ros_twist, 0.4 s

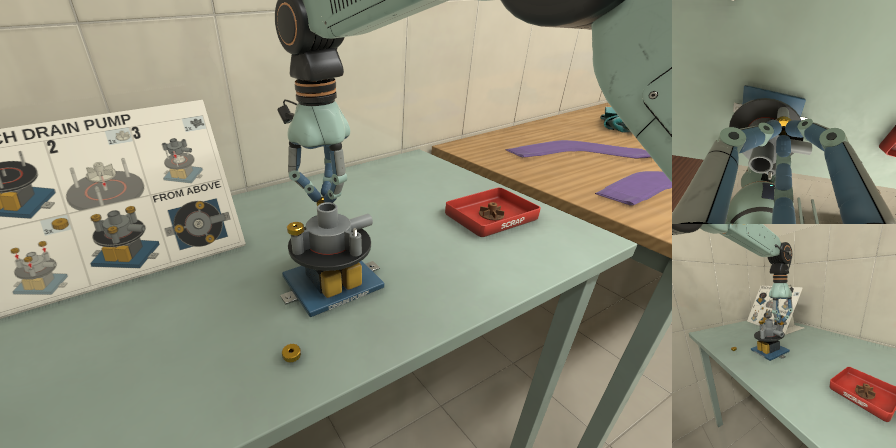R 520 288 148, 1 0 -100, 9 -100 0, 9, tips 0 -12 147, 10 5 146, -12 6 148. Camera -51 311 422, 86 -6 -51, -10 -99 -5

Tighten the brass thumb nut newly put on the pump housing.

twist: {linear: {x: 0.000, y: 0.000, z: 0.006}, angular: {x: 0.00, y: -0.01, z: -1.93}}
gripper: {position: 0.009}
thumb: {thumb_x: 0.000, thumb_y: 0.000, thumb_z: 0.000}
index: {index_x: 0.001, index_y: 0.003, index_z: 0.000}
middle: {middle_x: 0.002, middle_y: -0.001, middle_z: -0.003}
